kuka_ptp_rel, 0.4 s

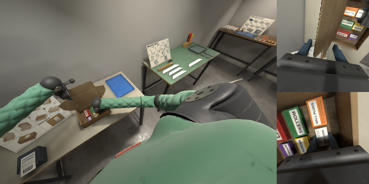R joints 28 24 -60 102 23 -88 60, 663 -18 19, 26 0 -96, -2 -100 0, 34. L joints 60 41 -72 114 45 -86 -23, 766 121 282, 42 0 -91, -91 1 -42, 70. Torso joints 933. Base. Camera 124 -44 845, 49 -38 -79, -60 -80 1

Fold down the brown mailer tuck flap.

R: GRIP(25.3)
L: PTP_REL {A1 -0.20, A2 0.21, A3 -0.14, A4 0.53, A5 -0.78, A6 0.16, A7 0.39}
L: GRIP(29.7)
